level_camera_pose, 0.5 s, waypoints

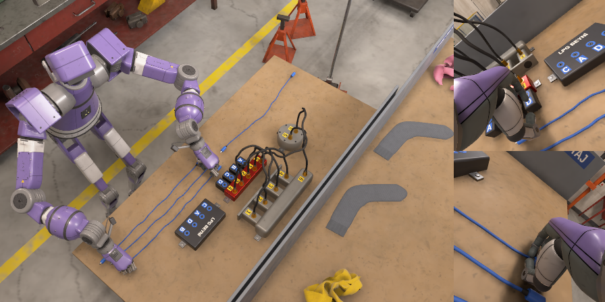R -422 1643 551, 0 100 0, 78 0 -63, 0, tips 18 36 106, 19 54 107, 7 43 74, -10 40 66. L -117 1557 911, 0 100 0, -77 0 64, 14, tips 17 -27 106, 17 -67 108, 7 -44 74, -10 -40 66. Base. Camera 1639, -2 84 55, 100 3 0
R394911388500600500578500437000t500500500i500500500m500500500r500500500 L471889478500600500423500564014t500500500i500500500m500500500r500500500 B500500500

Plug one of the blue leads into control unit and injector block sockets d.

R394910388500600500578500437000t502517490i503485490m500500495r500500495 L471889478500600500423500563014
